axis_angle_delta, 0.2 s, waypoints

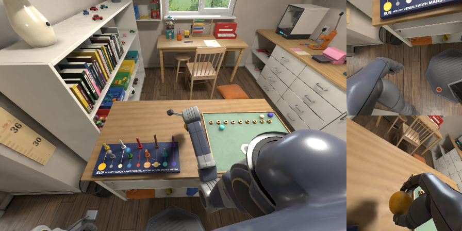R 481 -328 126, 0 -1 -100, 74 -67 0, 50, tips 15 12 124, 24 78 126, 6 78 126, -10 42 56, -22 42 51. L 187 214 136, -52 -9 -85, -84 -14 53, 96, tips 15 12 123, 21 -106 124, 4 -106 125, -13 -107 122, -28 -104 102. Base. Head -26 48. Camera 102 -36 729, 60 -30 -74, -45 -90 0

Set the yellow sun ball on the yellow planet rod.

right position: 5.5 8.3 0.7; rotation: 0.02 0.01 1.00 10.9; gripper: 3.6; thumb: 0.1 1.2 -0.2; index: 0.0 -0.7 0.0; middle: 0.0 -0.6 -0.1; ring: 0.0 0.0 0.0; little: 0.1 0.0 0.1
left position: 0.0 0.1 0.0
base: 0.0 -0.1 0.0
head: 0.1 -0.1
